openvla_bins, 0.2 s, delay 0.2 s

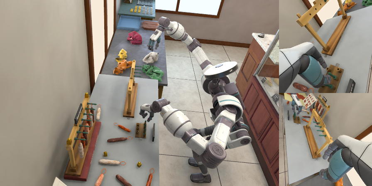R 135 -418 2118, -8 78 62, -74 38 -56, 37, tips 22 29 153, 30 87 155, 6 86 154. L 50 188 1705, -8 78 62, 73 47 -50, 13, tips 21 -35 153, 23 -82 155, 8 -54 93. Base. Camera 1332, 8 -78 -62

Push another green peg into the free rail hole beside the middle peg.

128 128 128 128 128 128 79 128 128 128 128 128 128 128 128 128 127 136 135 128 128 128 28 128 128 128 128 128 128 128 128 128 128 128 128
